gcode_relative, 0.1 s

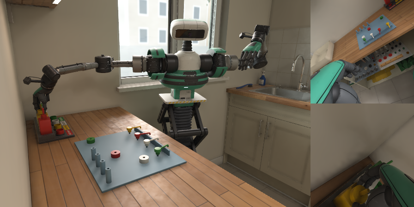R 167 -832 128, 0 -1 -100, -75 -66 1, 31, tips 15 23 124, 24 69 126, 6 68 125, -10 43 56, -22 42 51. L 299 236 337, 0 0 -100, -46 89 0, 96, tips 15 12 123, 21 -106 124, 4 -106 125, -13 -107 122, -28 -104 102. Base. Camera 1295 -510 438, -94 23 -26, 24 97 0

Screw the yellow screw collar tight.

T1 G91 G1 X-0.5 Y-0.2 Z0.4 A0.0 B0.0 C-0.2 S33.1
T1 M100 (thumb) -0.1 -1.2 0.0
T1 M100 (index) -0.1 1.8 0.0
T1 M100 (middle) 0.0 1.7 0.0
